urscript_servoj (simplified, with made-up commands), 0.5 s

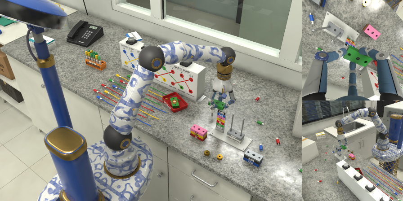R joints 13 27 -17 84 8 70 -122, 509 -210 1073, 0 0 -100, -2 100 0, 37, tips 0 -25 146, 24 13 146, -24 14 146. Torso joints 554. Base. Camera -529 -692 2036, 58 50 -64, 62 -78 -5
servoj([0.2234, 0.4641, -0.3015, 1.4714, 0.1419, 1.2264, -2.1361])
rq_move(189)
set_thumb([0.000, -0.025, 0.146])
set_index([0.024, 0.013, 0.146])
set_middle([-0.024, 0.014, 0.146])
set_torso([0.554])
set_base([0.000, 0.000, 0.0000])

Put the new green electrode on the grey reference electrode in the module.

servoj([0.4177, 0.6267, -0.3073, 1.2040, 0.1830, 1.3321, -2.2567])
rq_move(215)
set_thumb([0.000, -0.017, 0.143])
set_index([0.012, 0.007, 0.142])
set_middle([-0.012, 0.008, 0.141])
set_base([0.000, 0.000, 0.0003])
